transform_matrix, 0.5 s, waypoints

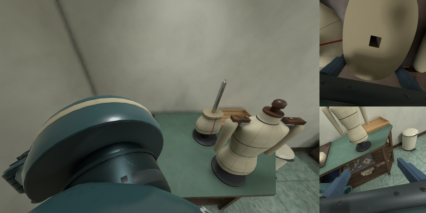R 320 -315 975, 57 71 -42, 75 -66 -9, 110. L 71 547 795, 0 0 -100, -79 62 0, 104. Base. Head 61 37. Camera 72 76 1374, 39 70 -60, 87 -49 0
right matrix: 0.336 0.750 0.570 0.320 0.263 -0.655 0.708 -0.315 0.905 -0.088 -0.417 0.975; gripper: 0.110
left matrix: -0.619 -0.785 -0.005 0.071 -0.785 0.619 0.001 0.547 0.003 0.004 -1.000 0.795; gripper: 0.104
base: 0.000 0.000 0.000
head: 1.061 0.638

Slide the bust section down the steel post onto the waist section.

left matrix: -0.575 -0.818 -0.003 0.071 -0.818 0.575 -0.002 0.554 0.003 0.001 -1.000 0.818; gripper: 0.091
